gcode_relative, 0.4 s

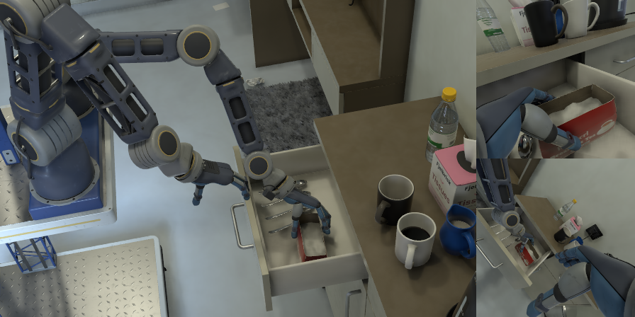R 543 -319 356, -1 0 -100, 99 10 0, 81, tips 13 -10 103, 18 89 104, 3 90 105, -11 90 102. L 753 -232 61, -3 -60 -80, -100 6 -1, 67, tips 13 2 105, 18 -79 107, 3 -76 106, -10 -76 102. Camera 529 -1216 1368, 5 70 -71, 98 -16 -9

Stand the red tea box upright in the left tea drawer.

T1 G91 G1 X-6.7 Y45.0 Z-68.5 A-0.1 B-0.4 C15.5 S80.6
T2 G91 G1 X-0.2 Y5.1 Z82.8 A0.0 B0.0 C0.0 S80.6
T2 M100 (thumb) -0.2 7.9 -2.3
T2 M100 (index) 0.1 -7.9 -2.3
T2 M100 (middle) -0.1 -12.6 -0.7
T2 M100 (ring) -0.1 -11.6 0.3
